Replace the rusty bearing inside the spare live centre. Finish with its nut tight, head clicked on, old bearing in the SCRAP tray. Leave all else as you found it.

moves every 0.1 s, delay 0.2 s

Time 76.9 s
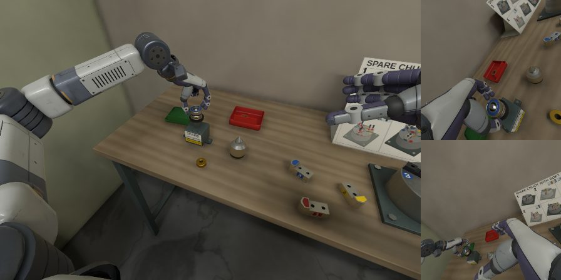C543 R546534311428542556561499579096t515488623i521606624m504606625r487607622l472604602e627567247 L486585385500600500419500441049t515485624i524421626m506421625r490460563l479461557e398555329

L500493500r500500502l500500502
hold
L500499501
Lt500494500i500506500m500506500
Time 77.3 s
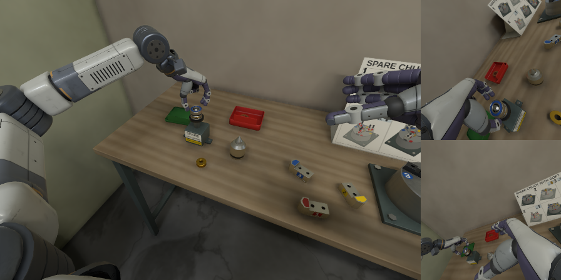C543 R546534311428542556561499579096t515488623i521606624m504606625r487607622l472604602e627567247 L486581385500600500419500441049t515485624i524421626m506421625r490460566l479461559e399554329

Lt500488500i500512500m500512500
Lt500489500i500513500m500512500
Lt500490500i500506500m500507500
Lt500497500i500505500m500505500
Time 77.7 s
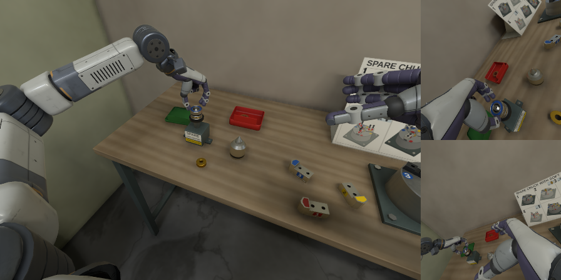C543 R546534311428542556561499579096t515488623i521606624m504606625r487607622l472604602e627567247 L486581385500600500419500441033t515478624i524429626m506430625r490460566l479461560e399554329

Lt500497500
Lt500498499i499503499
Lt501489497i499507498m500505498r500499498l500500498
Lt500498499i500502499m500502499r499500500l501500500
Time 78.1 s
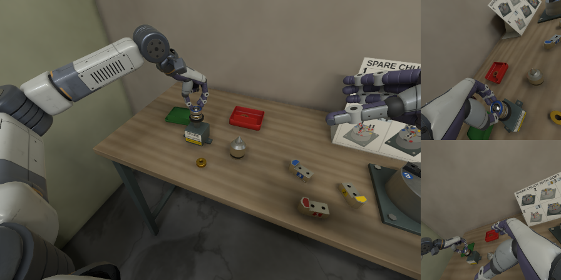C543 R546534311428542556561499579096t515488623i521606624m504606625r487607622l472604602e627567247 L486581385500600500419500441020t515472624i524436626m506436625r490460566l479461560e399554329

L500503500t501493498i500504499m500504498r500500498l500500499
L500506500500499500500t501490497i499505499m499505498r500500497l501500497
L500507500500492500500t501490498i499504499l501500497
L500507500500484500500t499508503i501495501m500495502r500500502l500500502
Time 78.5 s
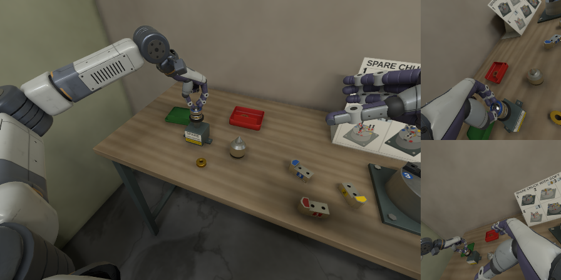C543 R546534311428542556561499579096t515488623i521606624m504606625r487607622l472604602e627567247 L486582385500600500419500441009t516464622i523441624m506440623r490460565l479461559e399554329

L500508500500480500500t499511504i501492502r500500502l500500503
L501510501499480500500t499513503i501491502r500500502l500500502
L500511501499480500500t499510502i501493502r500500501l500500501
L499511500499479501500m500497502e504499504
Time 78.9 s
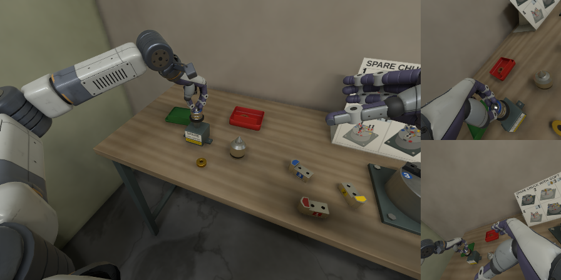C543 R546534311428542556561499579096t515488623i521606624m504606625r487607622l472604602e627567247 L486584385500600501434501425013t515467624i523439624m506439624r490460565l479461559e398554329

L499513500499479501500r500500501e505498503
L500516501499479501500t501502501
L499518501499480501500t501499500
L498521501498481501500t501497499
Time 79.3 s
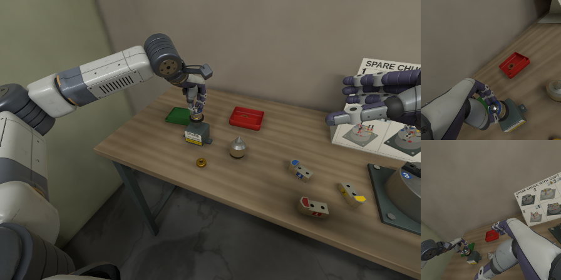C542 R546534311428541556561498579096t515488623i521606624m504606625r487607622l472604602e627567247 L486584386501600501458502409023t514475625i524437625m506436625r490460566l479461560e400554331

L497521501497487502500t502496499i500495502
Lt503495499
Lt503495499i500497501
Lt502491498i500501500m500502500r500500499l500500499
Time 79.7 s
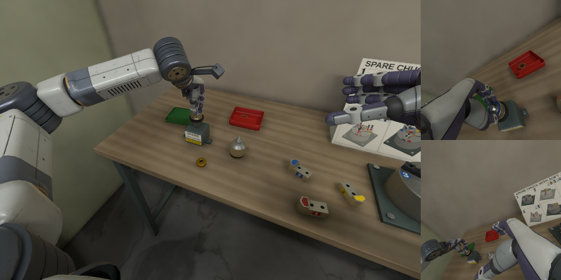C542 R546534311428541556561498579096t515488623i521606624m504606625r487607622l472604602e627567248 L487584386502600504479504402022t513474625i524437625m506436625r490460566l479461560e403554333

Lt502488497i499504499m500504499r500500497l501500497
Lt502486497i499505499m500505499r500500498l501500498
L497514501t502490497i499503499m500502499
L497505501t501496499i500499500m500498500r500500501l500500501
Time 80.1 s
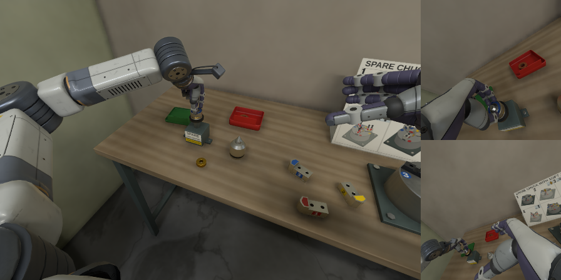C542 R546534311428541556561498579096t515488623i521606624m504606625r487607622l472604602e627567248 L487584386502600504479504402019t514471624i524437625m506438625r490460564l479461558e403553333

L497494502t501502500i500496501m500496501r500500502l500500502
L498484500498502501500t500506500i500493501m500493501
L501477490499511500500t500512501i500488501m500489501
L503477478500520500500i500492500
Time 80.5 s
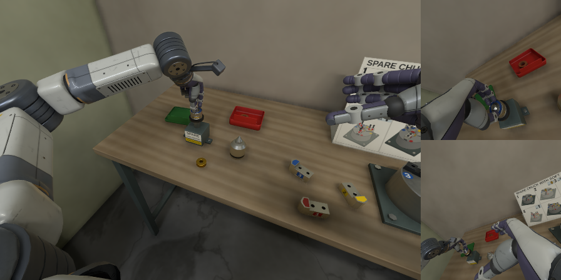C543 R546534311428542556561499579096t515488623i521606624m504606625r487607622l472604602e627567246 L486583385500600500479500402021t515471624i524435625m506435625r490460565l479461559e404553332

L504493468500525500500e483496488
L504513464500527500500t500502500
L504526464500528500500
L504532466499528500500
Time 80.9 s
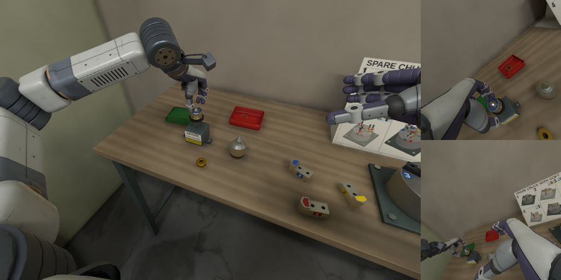C543 R546534311428542556561499579096t515488623i521606624m504606625r487607622l472604602e627567247 L487577375500600501452500412041t515481625i524426625m506425626r490460566l479461559e400550330

L504535469499528500500
L504537472499528500500
L503540476499528499500
L502541480500527499500
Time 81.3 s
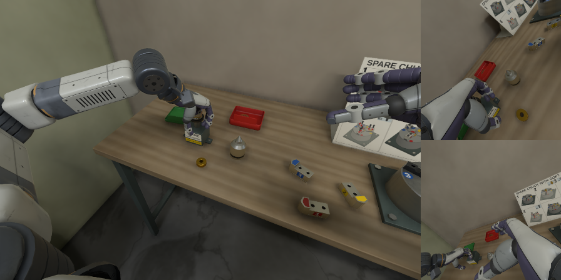C543 R546533311428542556561499579096t515488623i521606624m504606625r487607622l472604602e627567247 L489590361499600500421500439041t515481625i524425625m506425626r490460566l479461559e392555324

L501534487500521500500
L501525493500515500500
L501514498500509500500
L500507499500505500500
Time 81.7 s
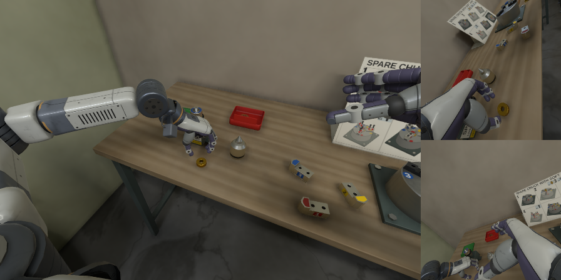C543 R546534311428542556561499579096t515488623i521606624m504606625r487607622l472604602e627567247 L490605354500600500405500469041t515481625i524425625m506425626r490460566l479461559e389559321

L500503500
hold
hold
hold
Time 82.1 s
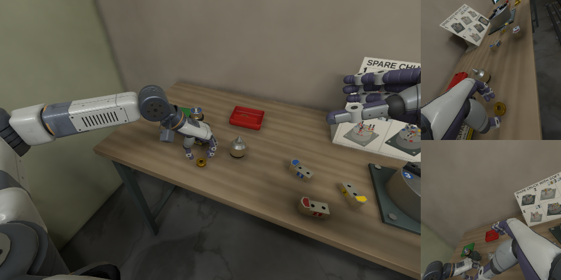C543 R546534311428542556561499579096t515488623i521606624m504606625r487607622l472604602e627567247 L490608354500600500403500475041t515481625i524425625m506425626r490460566l479461559e389561321

hold
L501508499
L501515498
L501518498
L500516499
L500510500
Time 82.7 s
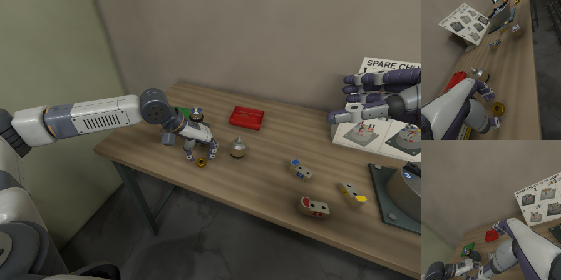C543 R546534311428542556561499579096t515488623i521606624m504606625r487607622l472604602e627567247 L490611353500600500403500475041t515481625i524425625m506425626r490460566l479461559e389561321

hold
hold
Lt500494500i500505500m500506500
hold
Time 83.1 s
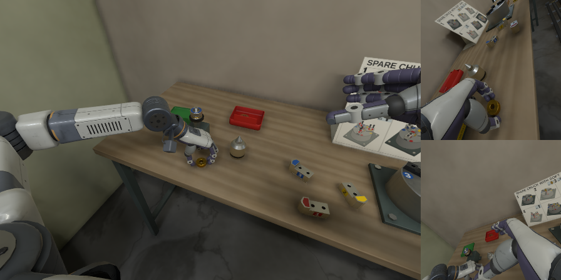C543 R546534311428542556561499579096t515488623i521606624m504606625r487607622l472604602e627567247 L490616353500600500403500475041t515481625i524425625m506425626r490460566l479461559e390563321

Lt500494500i500505500m500506500
Lt500495500i500505500m500506500
Lt500499500i500505500m500501500
Li500505500
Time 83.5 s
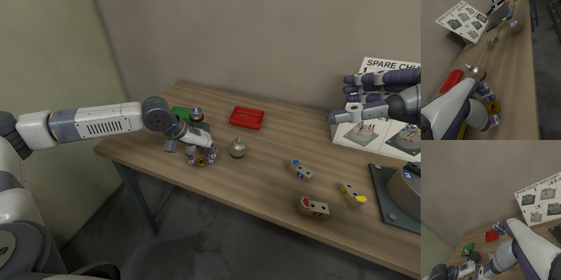C543 R546534311428542556561499579096t515488623i521606624m504606625r487607622l472604602e627567247 L490616353500600500403500475030t515476625i524431625m506431626r490460566l479461559e389563321

Lt500493498i500502499m500504498
Lt501485496i499504498m500508497r500500498l500500498
Lm500507498r500500497
Lt501485497i499506499m500508498l501500497
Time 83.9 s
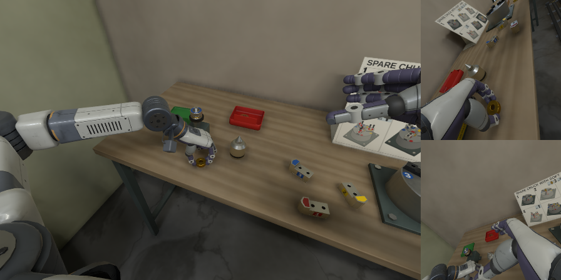C543 R546534311428542556561499579096t515488623i521606624m504606625r487607622l472604602e627567247 L490616353500600500403500475028t515475625i524433625m506432626r490460566l479461559e390563321

Lt501485496i499507498r500500497
Lm500509497r500500497l501499497
Lt501484496
Lr500500497l500500498
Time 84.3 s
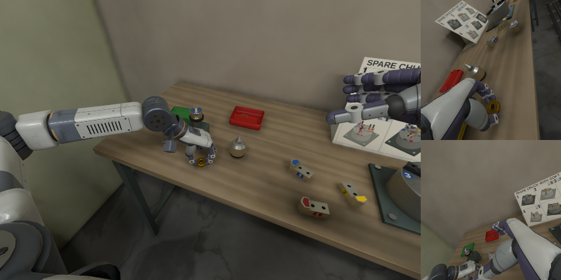C543 R546534311428542556561499579096t515488623i521606624m504606625r487607622l472604602e627567247 L490616353500600500403500475026t515474624i524433625m506432626r490460562l479461556e389563321

L500494500500498500500t502483496i499508499l500500498
L500485500500496500500i499508498r500499497l500500498e499491500
L500476501500489500500t502483495m499510496l500499498e498491499
L500470503500479500500t501482495e499490500
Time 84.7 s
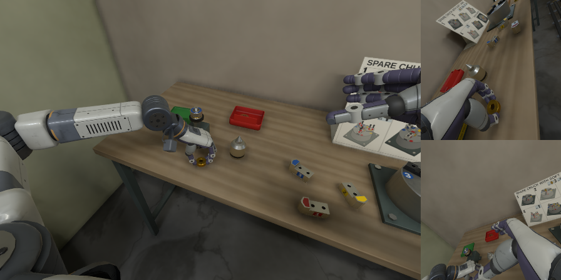C543 R546534311428542556561499579096t515488623i521606624m504606625r487607622l472604602e627567247 L490614353500600500404500473026t515474624i524433625m507432626r491460559l479460553e389562321

L500469506500472500500t502480494i499509498m499511496r499499499l500499499
L499469509500470500500t502479494l500499499
L499470512500469500500r499499499
L498471515500469500500r500498499
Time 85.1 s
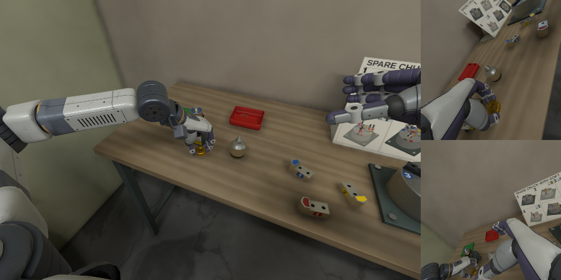C543 R546534311428542556561499579096t515488623i521606624m504606625r487607622l472604602e627567247 L490602355500600500417500445026t515474624i524433625m506433625r490459557l479459552e389558321

L498472517500470500500
L498474519500470500500
L498475521500469500500
L497476522500469500500
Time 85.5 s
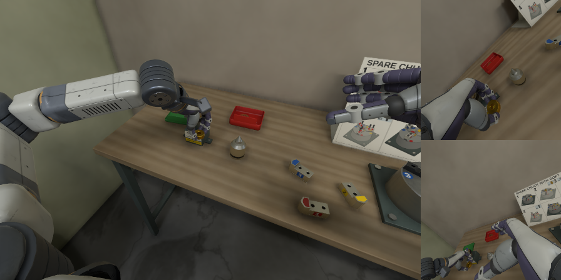C543 R546534311428542556561499579096t515488623i521606624m504606625r487607622l472604602e627567247 L489590362500600500448500414025t515474624i524433625m505433625r490457556l478459551e394556325

L497478523500469500500
L497480525500470500500e528487516
L497483528500470501500t501480494i498510497e527487515
L496487529500470501500
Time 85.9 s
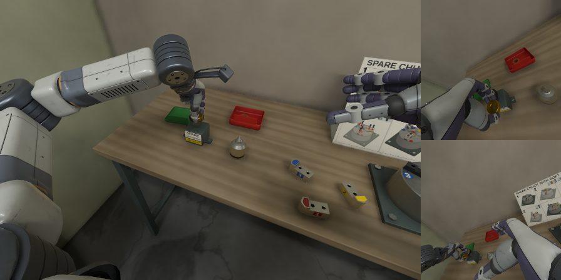C543 R546534311428542556561499579096t515488623i521606624m504606625r487607622l472604602e627567247 L488580371501600500491500400025t515474624i524433625m505433625r490457556l478459551e403552332

L497494526500472500500
L497503520500476500500
L498507513500483501500e513494505
L499505507500490501500e507491502
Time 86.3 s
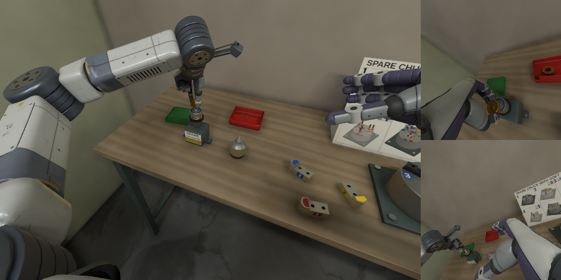C543 R546534311428542556561499579096t515488623i521606624m504606625r487607622l472604602e627567247 L486576382501600500532500405025t515474624i524433625m505433625r490457556l478459551e414548338

L500501503501496500500e502492500
hold
hold
hold
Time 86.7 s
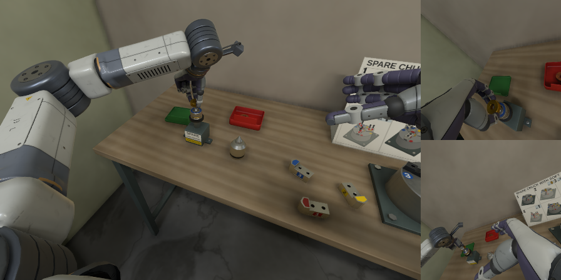C543 R546534311428542556561499579096t515488623i521606624m504606625r487607622l472604602e627567247 L486578385500600500544500410025t515474624i524433625m505433625r490457556l478459551e419546339

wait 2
L500503499
L501506499
L501507499
L501506500
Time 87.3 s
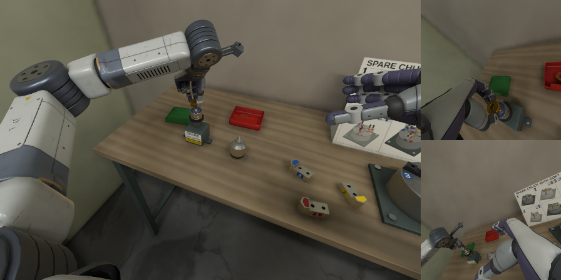C543 R546534311428542556561499579096t515488623i521606624m504606625r487607622l472604602e627567247 L486579385500600500544500410025t515474624i524433625m505433625r490457556l478459551e418546339

L500505500
L500504500
hold
L500501499
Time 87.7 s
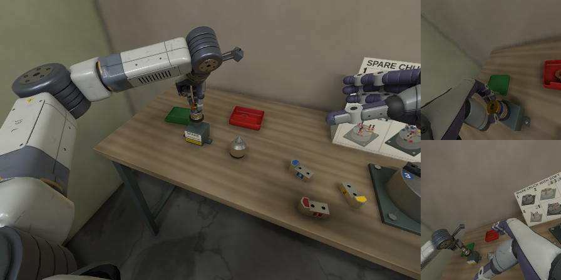C543 R546534311428542556561499579096t515488623i521606624m504606625r487607622l472604602e627567247 L486581385500600500544500410025t515474624i524433625m505433625r490457556l478459551e418547339

hold
hold
L500501500499510500500
L500501500499521500500
L499501499500531500500
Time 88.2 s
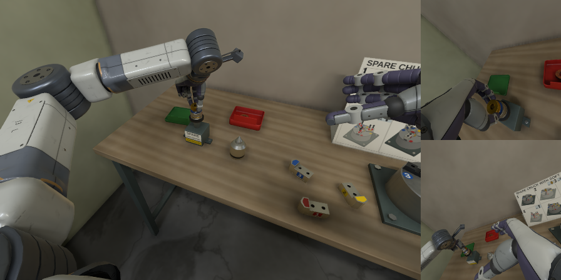C543 R546534311428542556561499579096t515488623i521606624m504606625r487607622l472604602e627567247 L486582385500600500543500410025t515473624i524433625m505433625r490457556l478459551e418548339

L499501499500536500500
L500501499500539500500e472503485
L499501500500539499500
L499500499500539499500
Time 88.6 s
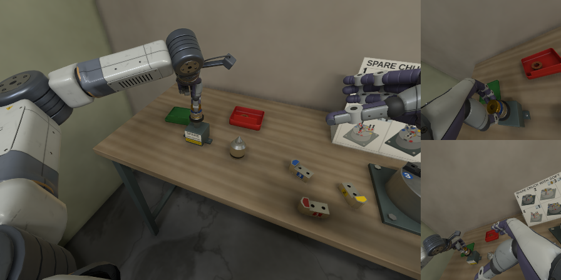C543 R546534311428542556561499579096t515488623i521606624m504606625r487607622l472604602e627567247 L486582385499600500499500400025t515473624i524433625m505433625r490457556l478459551e409549335

L499500500500539500500
L499500500500539500500
L499500500500538499500
L499500500500533499500
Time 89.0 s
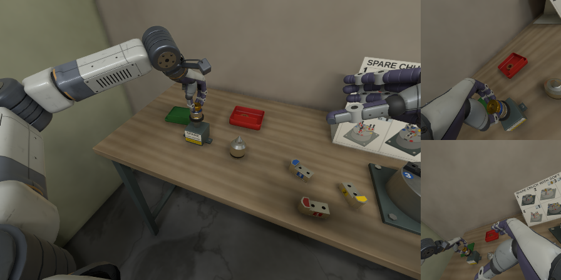C543 R546534311428542556561499579096t515488623i521606624m504606625r487607622l472604602e627567247 L486582385499600500445500416025t515473624i524433625m505433625r490457556l478459551e400551330

L499500500500525500500t500485496i499508498m501508497e499500499
L500500500500515500500t500495499i500503499m500503499
Lt500501500i500499500m500499500
Lt500503500i500497500m499497500
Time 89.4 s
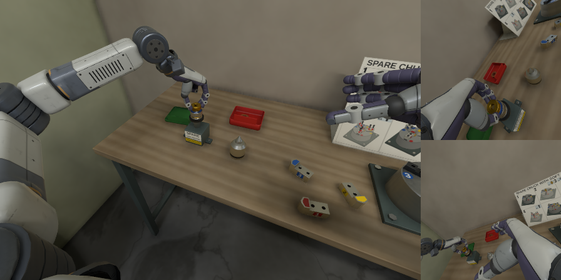C543 R546534311428542556561499579096t515488623i521606624m504606625r487607622l472604602e627567247 L486582385500600500416500446026t515474624i524433625m506432625r490457556l478459551e398553329

Lt500505500i500495500m500495500
Lt500506500i500493500m500494500r500502504l500500503
Li500496500m501496500l500501503
Lt500502500r500502507l501502506
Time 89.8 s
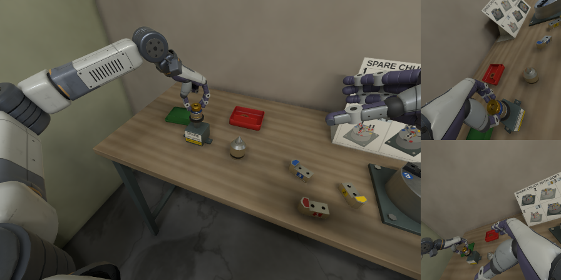C543 R546534311428542556561499579096t515488623i521606624m504606625r487607622l472604602e627567247 L486582385500600500414500448034t515478624i524429625m505428626r490457556l478459551e398553329

Lt500505500i500496500m501496500r500500504l500501504
L502500501t500507500i500493500m500493500r500500504l500500503
L504500503l500500502
L506500504r500500502
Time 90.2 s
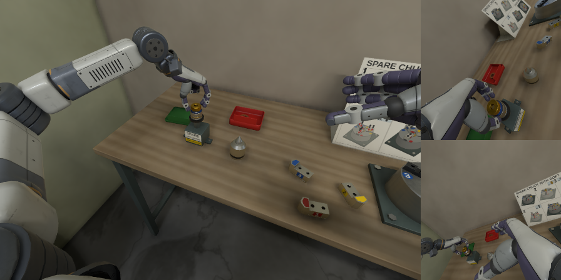C543 R546534311428542556561499579096t515488623i521606624m504606625r487607622l472604602e627567247 L486582385500600500414500448045t515483625i524424625m506423626r490459563l478460557e398553329

L506500503
L506500503r500501501l500500501
L505500504r500501501
L505500504
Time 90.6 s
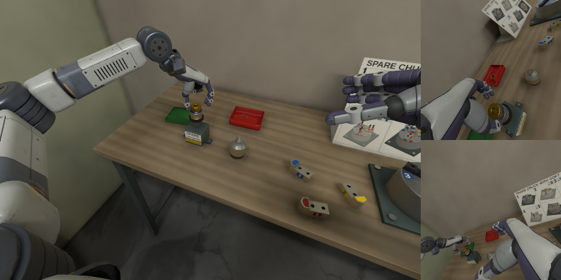C543 R546534311428542556561499579096t515488623i521606624m504606625r487607622l472604602e627567247 L488582386500600500414500448054t515488624i524419625m506418626r490459565l478460558e400553330

L505500503l501501501
L504500502
Lt500495500
Lt500493500
